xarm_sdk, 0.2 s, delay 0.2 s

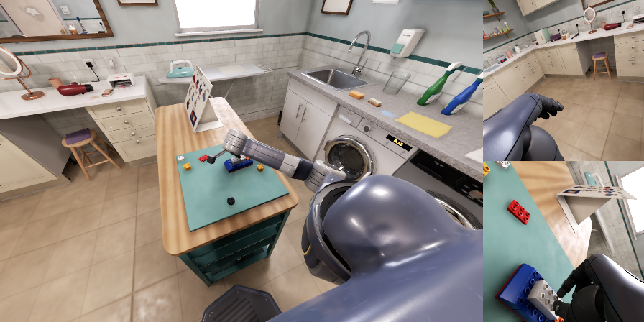R 566 -329 79, 1 -40 -92, 99 -11 6, 0, tips 15 37 124, 16 57 126, 7 43 72, -10 39 63, -21 38 58. L 234 389 246, 35 -17 -92, -79 -58 -19, 96, tips 15 12 123, 21 -106 124, 4 -106 125, -13 -107 122, -28 -104 102. Base. Head -33 45. Camera 100 -44 591, 59 -39 -71, -55 -84 0
right.set_servo_cartesian([565.6, -329.0, 79.4, 176.3, 23.2, 82.0])
right.set_gripper_position(0)
right.move_thumb(15.0, 37.1, 124.1)
right.move_index(15.9, 56.7, 125.6)
right.move_middle(6.6, 42.6, 72.0)
right.move_ring(-9.7, 39.0, 63.3)
right.move_little(-21.5, 38.3, 57.5)
left.set_servo_cartesian([233.7, 389.4, 245.6, -168.3, -19.9, -57.9])
left.set_gripper_position(850)
left.move_thumb(15.0, 12.0, 123.1)
left.move_index(21.1, -105.6, 124.2)
left.move_middle(4.0, -106.2, 125.3)
left.move_ring(-12.6, -106.9, 121.5)
left.move_little(-28.2, -104.4, 102.2)
base.move(0.0, 0.0, 0.0)
head.move(-33.2, 45.3)

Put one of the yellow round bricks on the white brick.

right.set_servo_cartesian([563.9, -331.1, 80.1, 176.3, 23.2, 82.5])
right.set_gripper_position(36)
right.move_thumb(15.1, 30.7, 124.2)
right.move_index(14.8, 62.4, 124.8)
right.move_middle(6.6, 43.6, 74.0)
right.move_ring(-9.7, 39.8, 64.9)
right.move_little(-21.4, 39.0, 59.5)
left.set_servo_cartesian([234.0, 389.5, 245.4, -168.2, -20.0, -57.8])
base.move(-0.3, 0.1, 0.0)
